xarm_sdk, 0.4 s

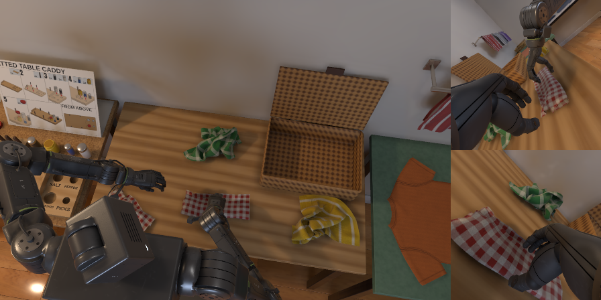R 379 -146 47, 0 0 -100, 100 5 0, 51, tips 13 8 105, 17 71 105, 3 71 105, -11 72 102, -23 74 92. L 396 64 132, 5 -30 -95, -16 94 -31, 27, tips 13 -20 104, 17 -59 105, 3 -59 105, -10 -59 102, -23 -61 92. Base. Camera -56 -247 1420, 45 6 -89, 14 -99 1
right.set_servo_cartesian([379.5, -145.8, 47.3, -179.7, 0.0, 92.6])
right.set_gripper_position(535)
right.move_thumb(12.5, 8.0, 104.6)
right.move_index(17.5, 71.2, 105.4)
right.move_middle(3.3, 71.3, 105.2)
right.move_ring(-10.8, 72.0, 102.3)
right.move_little(-23.4, 73.6, 92.1)
left.set_servo_cartesian([396.1, 63.8, 131.6, -162.2, 0.1, -170.1])
left.set_gripper_position(282)
left.move_thumb(13.0, -19.7, 104.3)
left.move_index(17.5, -58.9, 105.4)
left.move_middle(3.1, -59.3, 105.1)
left.move_ring(-10.1, -59.1, 102.4)
left.move_little(-23.4, -60.8, 91.9)
base.move(0.0, 0.0, 0.0)

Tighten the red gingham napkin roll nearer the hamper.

right.set_servo_cartesian([379.2, -144.7, 35.4, -179.7, 0.0, 92.6])
right.move_thumb(12.6, 7.6, 104.5)
right.move_index(17.5, 71.6, 105.0)
right.move_middle(3.3, 71.1, 105.2)
right.move_ring(-10.8, 71.9, 102.3)
left.set_servo_cartesian([396.0, 63.7, 131.6, -162.2, 0.1, -170.1])
left.set_gripper_position(285)
left.move_thumb(12.9, -19.1, 104.5)
left.move_index(17.9, -59.7, 105.4)
left.move_middle(3.1, -59.4, 105.1)
left.move_little(-22.9, -60.2, 91.9)
base.move(0.1, -0.2, 0.0)
